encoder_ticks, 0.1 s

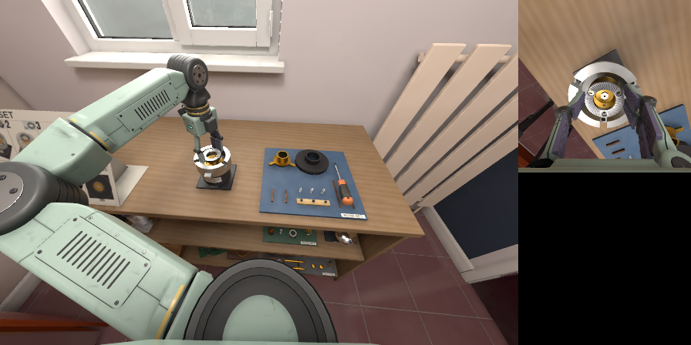R joints -74 106 78 101 73 98 -88, 681 176 129, 0 1 -100, 85 -52 -1, 63. Torso joints 592. Base. Camera 235 1 520, 67 1 -74, 1 -100 0
1211,3249,2941,3192,2875,3167,1046,63,592,0,0,2048

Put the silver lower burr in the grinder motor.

1209,3243,2948,3198,2882,3160,1043,54,592,0,0,2048
